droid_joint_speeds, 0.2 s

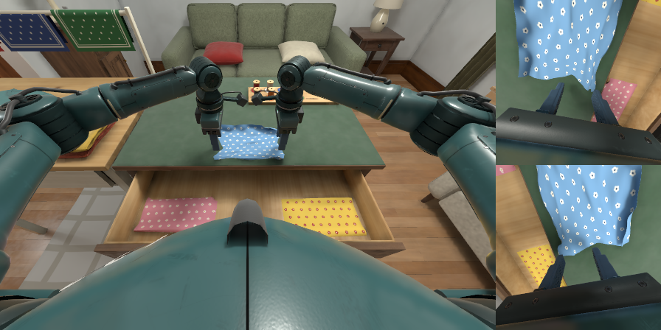R joints 79 25 -83 80 81 -91 -35, 522 -107 835, -1 0 -100, 100 -1 -1, 52. L joints 80 24 -84 80 80 -91 -34, 521 99 835, 0 1 -100, -100 0 0, 52. Torso joints 317. Base. Head 0 52. Camera 104 0 1238, 62 0 -79, 0 -100 0

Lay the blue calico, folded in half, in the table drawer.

[-0.07, -0.21, -0.04, -0.24, -0.09, 0.10, -0.02, 0.53, -0.08, -0.22, -0.01, -0.30, -0.02, 0.09, -0.12, 0.53, 0.000, 0.000, 0.000, 0.00, 0.00, 0.00]
